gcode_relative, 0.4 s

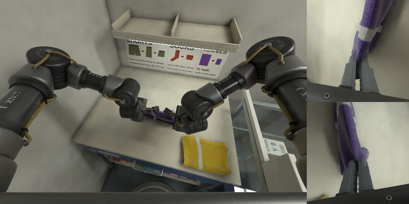R 485 -106 261, 62 19 -76, 78 -21 59, 5. L 527 51 260, 56 -16 -81, -78 21 -58, 8. Base. Head 0 52. Camera 126 1 832, 62 0 -78, 0 -100 0

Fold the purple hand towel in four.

T1 G91 G1 X-34.6 Y9.6 Z-6.3 A0.3 B1.5 C-0.3 S0.0
T2 G91 G1 X-33.4 Y8.5 Z-5.4 A0.6 B1.3 C-0.1 S5.1
